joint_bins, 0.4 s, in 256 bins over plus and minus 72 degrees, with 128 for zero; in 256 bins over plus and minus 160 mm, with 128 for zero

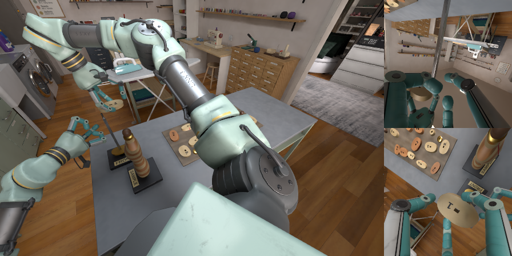R joints 115 28 -113 63 -131 140 94, 566 -321 306, -18 -31 -93, 46 81 -36, 60, tips 0 -36 146, 34 18 146, -35 18 146. L joints 56 1 -55 75 -117 33 99, 616 -232 218, 37 -92 -14, 64 36 -68, 9, tips 0 0 147, 17 -9 108, -16 -10 108. Torso joints 415. Base. Head -59 42. Camera 71 -73 597, 38 -63 -67, -85 -52 0

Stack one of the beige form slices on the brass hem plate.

126 117 126 113 129 128 122 82 128 128 128 128 128 128 128 128 128 128 128 128 128 128 128 128 17 128 128 128 128 128 128 128 128 128 128 128 128 128 128 128
